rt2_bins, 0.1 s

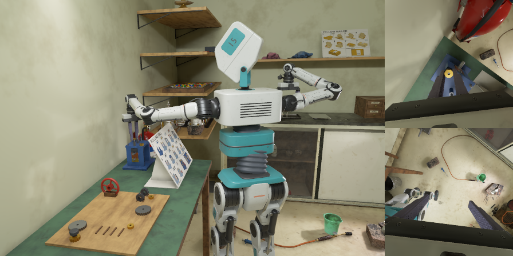R 300 -400 339, 0 0 -100, 0 -100 0, 128. L 487 595 169, 0 0 -100, 32 -95 0, 25. Base. Camera -1288 603 659, 95 -22 -24, -23 -97 -2

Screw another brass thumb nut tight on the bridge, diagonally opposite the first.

0 128 128 128 128 128 128 0 128 128 128 128 128 92 255 128 128 128
